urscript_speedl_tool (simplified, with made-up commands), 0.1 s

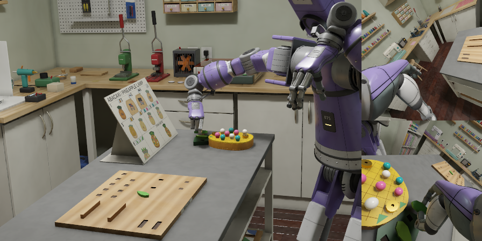R 54 657 2208, 0 100 -1, 0 -1 -100, 8, tips 18 30 107, 18 62 108, 6 45 63, -10 43 56. L 308 317 1329, 0 100 -1, 80 0 60, 96, tips 15 12 123, 21 -106 124, 4 -106 125, -13 -107 122. Base. Camera 1569, -1 26 97, 100 4 0

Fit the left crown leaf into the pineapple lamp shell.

right: speedl(in_tool([0.001, -0.020, 0.078, 0.00, 0.00, -0.03]), a=5)
right: rq_move(255)
right: set_thumb([0.000, 0.000, 0.000])
right: set_index([0.000, 0.000, 0.000])
right: set_middle([0.000, 0.000, 0.000])
right: set_ring([0.000, 0.000, 0.000])
left: speedl(in_tool([0.000, 0.000, 0.000, 0.00, 0.00, 0.00]), a=5)
left: rq_move(0)
left: set_thumb([0.000, 0.000, 0.000])
left: set_index([0.000, 0.000, 0.000])
left: set_middle([0.000, 0.000, 0.000])
left: set_ring([0.000, 0.000, 0.000])
set_base([0.000, 0.000, 0.00])
